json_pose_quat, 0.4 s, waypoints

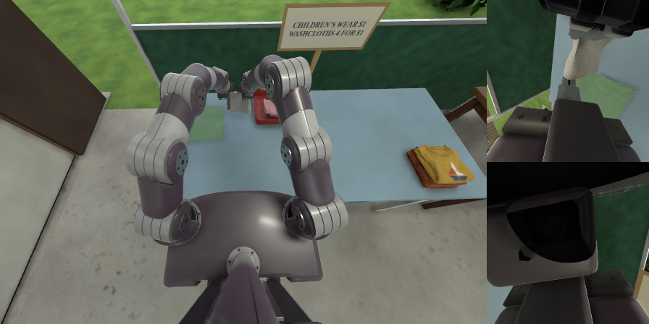R 672 -30 218, 58 12 -81, 81 0 58, 2. L 675 62 218, 57 -5 -82, -82 0 -57, 2. Base. Camera 3 -2 836, 42 -1 -91, -3 -100 0
{"right": {"position": [0.672, -0.030, 0.218], "rotation": [0.176, 0.659, 0.685, 0.256], "gripper": 0.002}, "left": {"position": [0.675, 0.062, 0.218], "rotation": [0.194, -0.669, 0.681, -0.225], "gripper": 0.002}, "base": [0.000, 0.000, 0.000]}

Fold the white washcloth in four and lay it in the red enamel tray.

{"right": {"position": [0.673, -0.030, 0.218], "rotation": [0.176, 0.660, 0.684, 0.256], "gripper": 0.000}, "left": {"rotation": [0.194, -0.668, 0.682, -0.226], "gripper": 0.000}}
